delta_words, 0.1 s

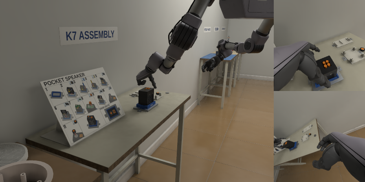R 520 297 1672, -43 41 -80, -66 46 59, 43, tips 15 18 124, 23 76 126, 5 76 125, -11 40 66, -27 37 59. L 58 351 1361, 19 93 33, 88 -1 -48, 71, tips 15 12 123, 26 -105 124, 5 -43 77, -11 -40 66, -27 -38 59. Base. Camera 491, 0 27 96, 100 0 0

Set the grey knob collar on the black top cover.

R open 1t500500500i500500500m500500500r500500500l500500500 L close 1t500499500i500501501m500500498r500500500l500500500 B500500500
